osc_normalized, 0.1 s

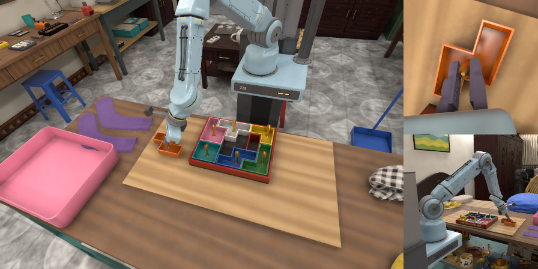R 600 -234 57, 25 -43 -87, -87 -50 -1, 13. Base. Camera 1033 124 625, -62 -30 -72, -36 93 -8

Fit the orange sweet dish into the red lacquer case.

[0.006, -0.003, 0.100, 0.000, 0.000, 0.000, 0.80, 0.000, 0.000, 0.000]
